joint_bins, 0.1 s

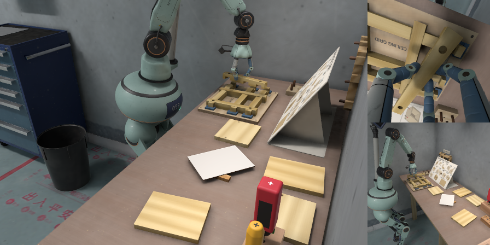R joints -26 9 127 -13 39 -43, 318 144 99, 1 -7 -100, 19 98 -7, 27, tips 0 -25 147, 16 11 145, -17 10 145. Torso joints 260. Base. Camera 774 -1178 620, -44 76 -48, 87 49 -2

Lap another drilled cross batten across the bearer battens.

122 132 125 126 128 126 22 128 128 128 128 128 128 128 128 128 128 128 128 128
